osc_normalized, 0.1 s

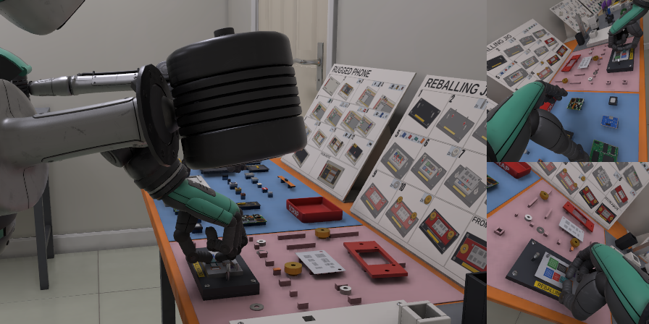R 427 10 21, 5 0 -100, 99 -9 5, 0, tips 18 37 106, 19 54 108, 7 44 67, -10 42 60, -21 41 54. L 478 321 89, 0 -30 -96, -63 75 -23, 96, tips 15 12 123, 21 -106 124, 4 -106 125, -13 -107 122, -28 -104 102. Base. Camera 276 -734 335, 24 95 -21, 97 -25 0

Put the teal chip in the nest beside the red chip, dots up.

[-0.001, 0.000, -0.005, 0.000, 0.000, 0.000, 1.00, 0.000, 0.000, 0.000, 0.000, 0.000, 0.000, 0.000, 0.000, 0.000, 0.000, 0.000, 0.000, 0.000, 0.000, 0.000, 0.000, 0.000, 0.000, 0.000, 0.000, 0.000, -1.00, 0.000, 0.000, 0.000, 0.000, 0.000, 0.000, 0.000, 0.000, 0.000, 0.000, 0.000, 0.000, 0.000, 0.000, 0.000, 0.000, 0.000, 0.000]
